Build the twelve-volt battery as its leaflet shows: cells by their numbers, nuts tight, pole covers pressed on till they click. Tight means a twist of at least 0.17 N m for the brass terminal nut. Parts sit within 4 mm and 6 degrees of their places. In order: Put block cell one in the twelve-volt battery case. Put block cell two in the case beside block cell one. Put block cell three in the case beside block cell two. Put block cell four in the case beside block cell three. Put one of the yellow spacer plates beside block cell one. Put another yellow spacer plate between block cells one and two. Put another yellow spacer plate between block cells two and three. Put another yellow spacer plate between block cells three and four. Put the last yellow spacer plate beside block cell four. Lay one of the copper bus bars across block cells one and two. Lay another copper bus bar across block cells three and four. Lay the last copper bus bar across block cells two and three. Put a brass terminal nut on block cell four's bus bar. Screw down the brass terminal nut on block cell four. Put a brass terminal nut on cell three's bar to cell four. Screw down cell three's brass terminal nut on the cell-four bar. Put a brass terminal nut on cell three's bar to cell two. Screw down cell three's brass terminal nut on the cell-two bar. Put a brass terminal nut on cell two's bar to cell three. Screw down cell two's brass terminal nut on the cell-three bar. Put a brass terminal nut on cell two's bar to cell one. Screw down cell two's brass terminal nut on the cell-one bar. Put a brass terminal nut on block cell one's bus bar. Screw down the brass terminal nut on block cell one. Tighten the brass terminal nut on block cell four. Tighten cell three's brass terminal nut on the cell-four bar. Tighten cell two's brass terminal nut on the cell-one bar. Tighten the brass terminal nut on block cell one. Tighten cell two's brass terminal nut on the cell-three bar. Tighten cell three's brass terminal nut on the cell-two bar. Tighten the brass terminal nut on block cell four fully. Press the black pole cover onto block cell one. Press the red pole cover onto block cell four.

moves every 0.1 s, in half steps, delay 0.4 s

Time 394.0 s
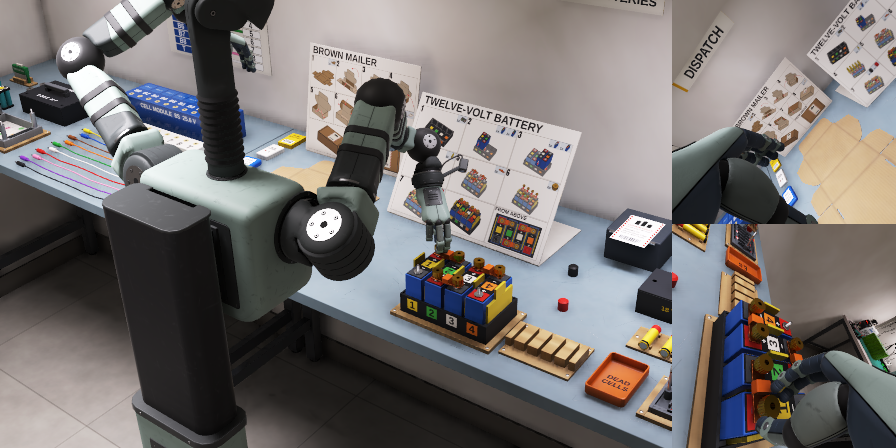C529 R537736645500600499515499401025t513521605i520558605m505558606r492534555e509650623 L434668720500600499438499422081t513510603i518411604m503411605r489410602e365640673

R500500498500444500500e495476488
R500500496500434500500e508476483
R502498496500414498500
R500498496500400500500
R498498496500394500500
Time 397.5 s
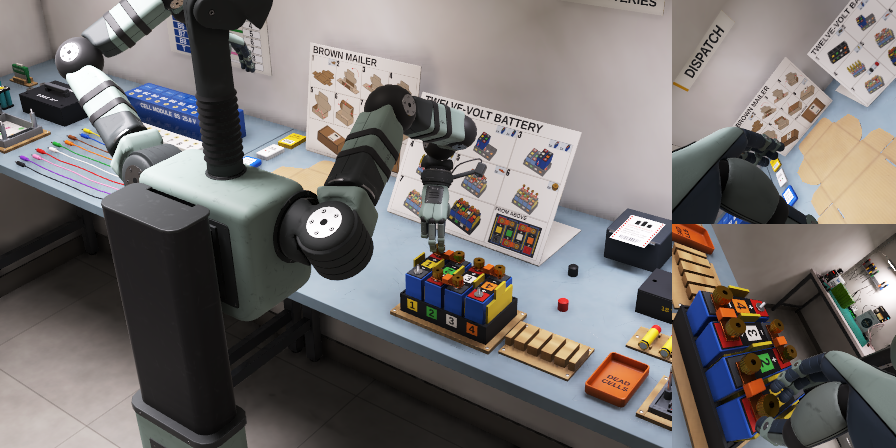C529 R537736645500600499474499403025t513521605i520558605m505558606r492534555e513653623 L434668720500600499438499422081t513510603i518411604m503411605r489410602e365640673

R502502496500520502500t500505500i500494500
R501502494500536502500t500501500i500499500m500499500
R503502494502562500500t501512496i499495498m499494497r500500499
R501500494502590500500t502522491i498490496m499489494r500500497
R500498496500608500500t503524490i498489496m499487494
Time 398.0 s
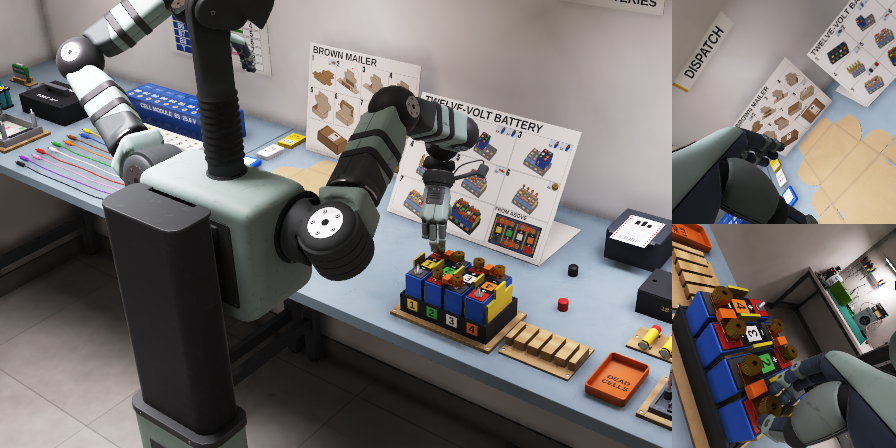C529 R537736645500600499467499406017t513524605i520554606m506554606r492534555e517653622 L434668720500600499438499422081t513510603i518411604m503411605r489410602e365640673

R498498496500614500500t503524490i498489496m500486494
R498498496502614500500t502520492i498490497m500487495r500500498
R498496496502614500500t501516495i499493498m500489496r500500498
R498496498500614502500t501515495i499494498m499490496r500500498
R498498498500616502500t502513495i499495498m499491496r500500498
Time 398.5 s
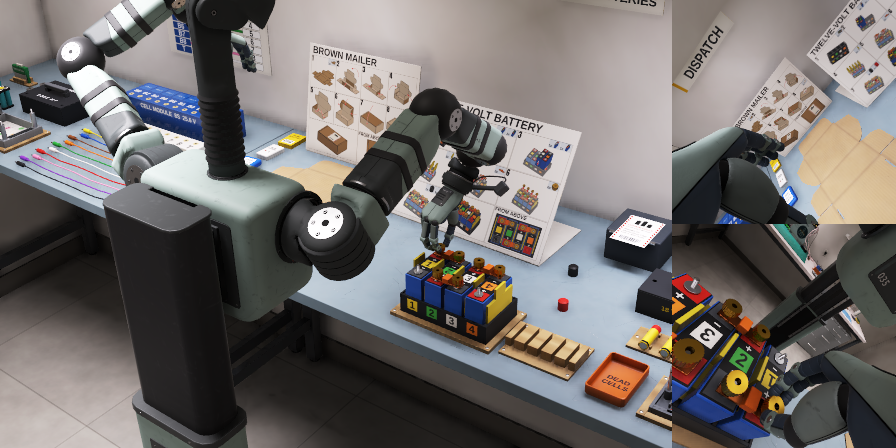C529 R538737644499600499408499460012t513528604i520551604m505554605r492534553e534649608 L434668720500600499438499422081t513510603i518411604m503411605r489410602e365640673

R500498498502616500500t502512496i499496499r500500498
R500498498502614500500t502510497m500492497r500501498e497456444
R500498498500614500500t501511497r500501498
R500498500500616500500t501514496i499494498m500491496
R500498500500612498500t501516495i499493498m500490496r500501499
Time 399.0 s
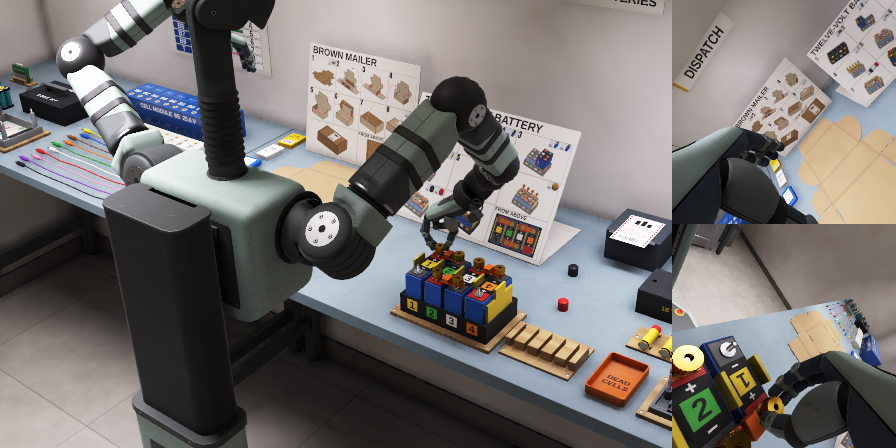C529 R537737644499600500421499562013t512527604i520551605m505554605r492534550e539637590 L434668720500600499438499422081t513510603i518411604m503411605r489410602e365640673

R500498498500608498500t501517494i499492497m499489495r500501499e454470520
R502500498502604500500t501514495i499493498m499490496e464484523
R502498498502594500500e475498530
R504498498500590500500t501512496i499495498m500491496e455500556
R504500496500590500500t500509497i499496498m500492497e446508571
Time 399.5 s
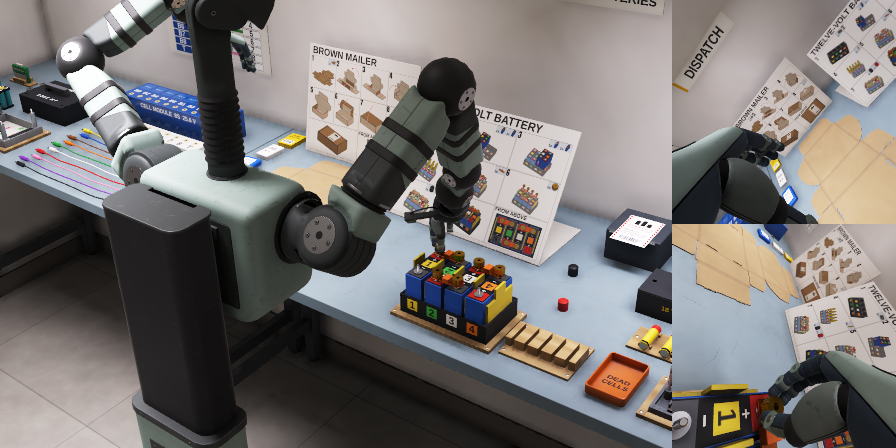C529 R536737644499600499504501600013t513527604i520552605m505554605r492535548e534628585 L434668720500600499438499422081t513510603i518411604m503411605r489410602e365640673

R504498496500596498500t500508497m500493497e444518573
R504498496500602498500t499509497
R504498496500610500500t500512496i499494498m500492496
R504498496500616500500t500515495i499494498m500491496
R503498494500616500500t500516494i499493498
